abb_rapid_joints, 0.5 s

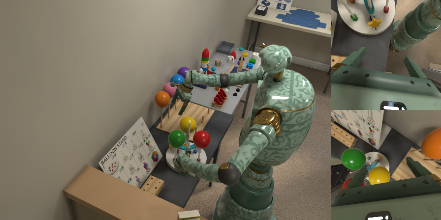R joints 65 8 -51 88 89 -122 62, 537 -3 321, 29 22 -93, 60 -80 0, 110. L joints 65 70 -94 101 124 -63 -67, 363 305 142, -9 -48 -87, -98 18 0, 110. Torso joints 411. Base. Camera 161 1460 1497, 23 -75 -62, -95 -32 4
T_ROB_R: MoveAbsJ [64.5,8.3,-51.3,87.9,88.6,-121.6,62.4], vmax, fine, tool0;
T_ROB_R: g_MoveTo 110.0;
T_ROB_L: MoveAbsJ [65.2,70.2,-93.7,100.6,124.2,-63.5,-66.7], vmax, fine, tool0;
T_ROB_L: g_MoveTo 109.9;
Set_torso [411.5];
Set_base [0.0,0.0,0.0];

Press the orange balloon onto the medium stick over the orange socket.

T_ROB_R: MoveAbsJ [68.1,14.8,-43.6,72.5,86.3,-114.5,42.5], vmax, fine, tool0;
Set_base [-0.2,0.1,0.0];
